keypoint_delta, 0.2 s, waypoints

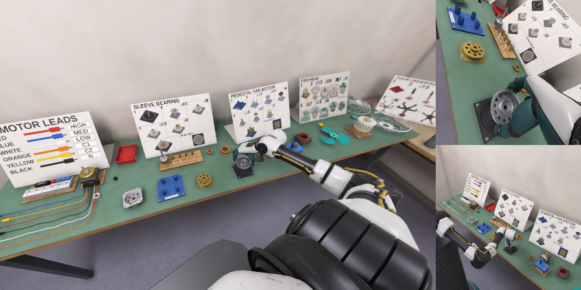R 130 634 500, 0 100 -1, -85 0 52, 71, tips 15 3 124, 24 90 126, 6 89 126, -10 41 61, -21 40 55. Base. Head -34 45. Camera 708, 0 72 70, 100 0 0

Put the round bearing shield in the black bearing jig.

R507504503487500510512499494t500504500i500497500m500499499r500500501l500500501 B500500500
